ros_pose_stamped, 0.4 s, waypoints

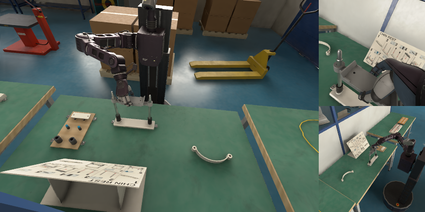R 552 -10 215, -5 33 -94, 99 13 -1, 45, tips 16 6 105, 18 63 106, 3 63 105, -8 34 55, -18 32 50. Base. Camera 1049 179 741, -68 -6 -73, -15 99 6
pose: {position: {x: 0.5522, y: -0.0100, z: 0.2152}, orientation: {x: -0.651, y: -0.740, z: -0.110, w: 0.129}}
gripper: {position: 0.0448}
thumb: {thumb_x: 0.0164, thumb_y: 0.0057, thumb_z: 0.1046}
index: {index_x: 0.0180, index_y: 0.0634, index_z: 0.1057}
middle: {middle_x: 0.0035, middle_y: 0.0628, middle_z: 0.1049}
ring: {ring_x: -0.0082, ring_y: 0.0337, ring_z: 0.0552}
little: {little_x: -0.0178, little_y: 0.0324, little_z: 0.0503}
base: {forward: 0.0000, left: 0.0000, turn_left: 0.000}

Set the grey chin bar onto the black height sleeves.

pose: {position: {x: 0.5521, y: -0.0105, z: 0.1370}, orientation: {x: -0.652, y: -0.739, z: -0.110, w: 0.129}}
gripper: {position: 0.0302}
thumb: {thumb_x: 0.0165, thumb_y: 0.0236, thumb_z: 0.1030}
index: {index_x: 0.0177, index_y: 0.0543, index_z: 0.1045}
middle: {middle_x: 0.0035, middle_y: 0.0545, middle_z: 0.1026}
ring: {ring_x: -0.0083, ring_y: 0.0338, ring_z: 0.0544}
little: {little_x: -0.0176, little_y: 0.0324, little_z: 0.0504}
